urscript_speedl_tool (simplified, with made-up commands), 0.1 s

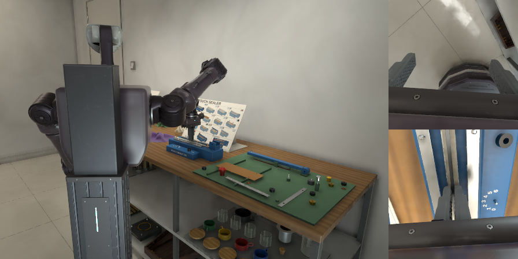R -10 395 1427, 1 100 2, -70 2 -71, 4. L -519 589 1410, 0 100 0, 100 0 6, 110. Base. Camera 1237, 0 23 97, 100 -2 0

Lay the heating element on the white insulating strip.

right: speedl(in_tool([0.004, -0.003, 0.024, 0.00, 0.00, 0.00]), a=5)
right: rq_move(246)
left: speedl(in_tool([0.000, 0.000, 0.000, 0.00, 0.00, 0.00]), a=5)
left: rq_move(0)
set_base([0.000, 0.000, 0.00])
